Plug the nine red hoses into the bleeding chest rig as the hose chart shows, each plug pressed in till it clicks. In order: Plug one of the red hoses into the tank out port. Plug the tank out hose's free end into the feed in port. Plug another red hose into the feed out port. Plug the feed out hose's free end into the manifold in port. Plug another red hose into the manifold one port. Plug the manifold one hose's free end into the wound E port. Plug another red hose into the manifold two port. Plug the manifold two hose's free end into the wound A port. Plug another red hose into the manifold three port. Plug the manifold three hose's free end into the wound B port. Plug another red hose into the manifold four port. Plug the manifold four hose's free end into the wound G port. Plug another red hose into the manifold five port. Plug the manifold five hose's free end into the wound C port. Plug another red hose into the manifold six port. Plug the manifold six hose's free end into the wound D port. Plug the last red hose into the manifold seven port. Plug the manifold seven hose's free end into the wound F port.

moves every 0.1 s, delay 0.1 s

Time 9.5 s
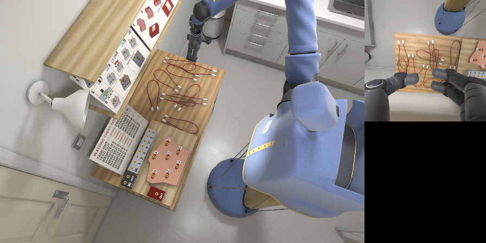C568 R513791475500600500464500407026t500475658i515523660m485523660e609652494

hold
hold
hold
hold
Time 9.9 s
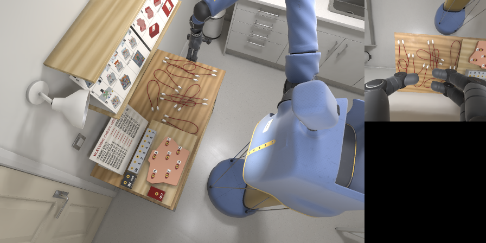C568 R514791475500600500464500407026t500475658i515523660m485523660e609652493

hold
hold
R500502497
R498506494
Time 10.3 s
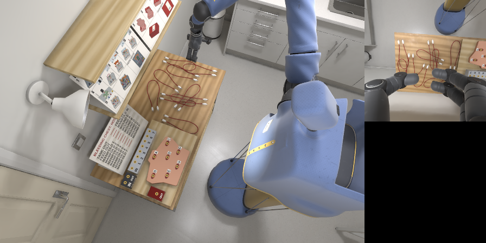C568 R513791475500600500464500407026t500475658i515523660m485523660e609652493

R495514487498502503500
R493522481495504506500
R499521479491507509500e521527521
R505515479487509512500e543536527
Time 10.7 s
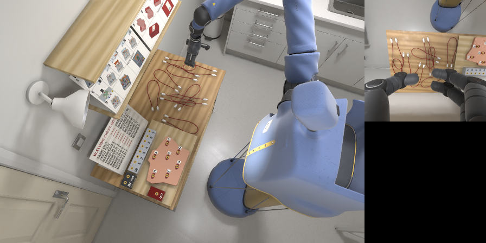C568 R511799469494600495461493408026t500475658i515523660m485523660e608656496

R509510481485509514500
R510507483484509513500
R510505485485509512500e556544520
R510506485484508512500e555537513
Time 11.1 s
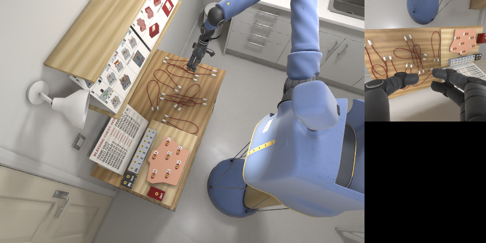C568 R514803462474594476452466419026t500475658i515523660m485523660e629674508

R511506484481507512500e557539510
R511506486482506510500e553542509
R509505490486504508500e542542507
R507504493489503505500e533542506
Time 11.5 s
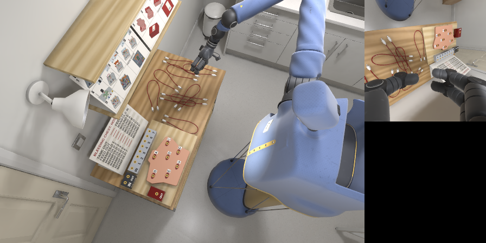C568 R517806456458580458452441435026t500475658i515523660m485523660e650688512

R506503494491502504500e530542505
R505503494491502504500e528542503
R506503493491502504500
R506505493490501504500
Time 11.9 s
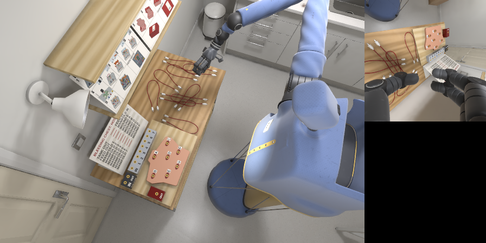C568 R520808454451570448454429447026t500475658i515523660m485523660e663705514

R507507492487500504500
R508510492484500504500
R508512492483499504500
R508517493482496503500
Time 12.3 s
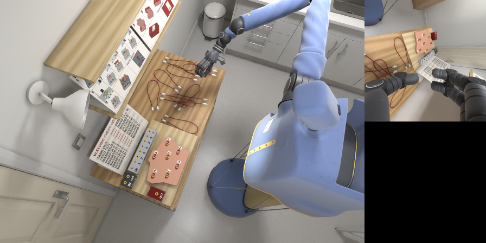C568 R523811451447555435458417463026t500475658i515523660m485523660e670716514

R508523493481494501500
R504524494485493500500
R499520496491493499500e499572497
R495519495495492498500e490567496
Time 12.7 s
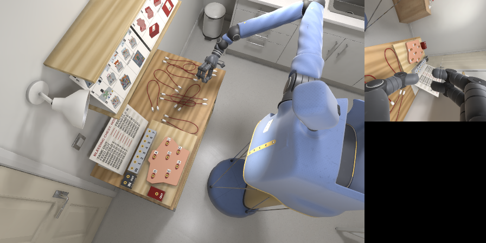C568 R525819448452538421462410480026t500475658i515523660m485523660e672738514

R492520494498491497500e479564496
R490521493501491496500e472559496
R488520494503492496500e468547497
R488520495506492496500
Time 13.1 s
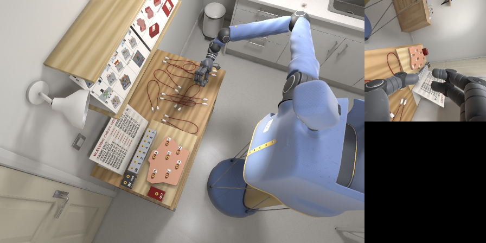C568 R522830446464536414461410479026t500475658i515523660m485523660e665765512

R487519495507492496500
R485520494508493496500
R481523492512493496500
R478525490515493495500
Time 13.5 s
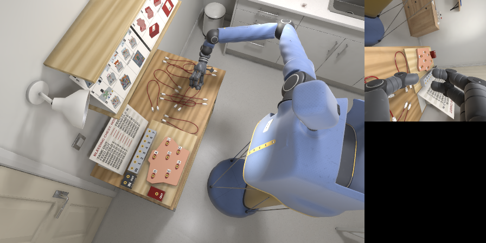C568 R515840444475545414459415467026t500475658i515523660m485523660e649779511

R474528489517493495500
R469531487521494496500
R466532485524496497500
R466531484525497498500
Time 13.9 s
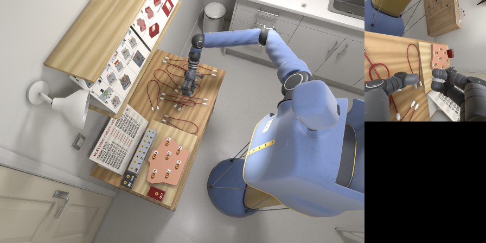C568 R503854440486568428459430442026t500475658i515523660m485523660e626788509

R466531484526498498500
R466531483526499499500
R467530481526501500500e446503486
R467530480525502501500e445490490
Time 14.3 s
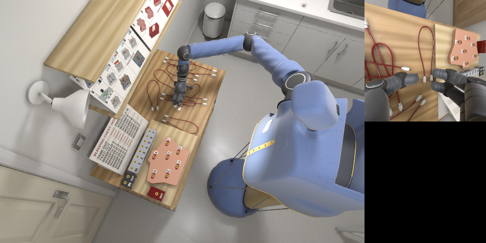C568 R488870434490589455459455420026t500475658i515523660m485523660e602795503

R467531480524502502500e442483489
R468535479522502503500e440482485
R473536479518502503500e446482484
R481533483511502502500e463494484
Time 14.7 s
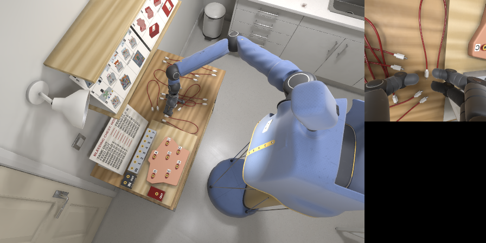C568 R475883427488598483458480411026t500475658i515523660m485523660e576789497

R489526490e482505488
R497516495
R500507497
R500502499501500501500
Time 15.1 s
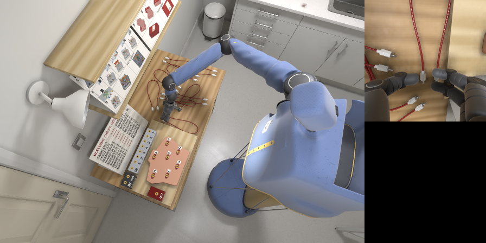C568 R469895422487599493457488410026t500475658i515523660m485523660e565788492

hold
hold
hold
R501500499500501500500
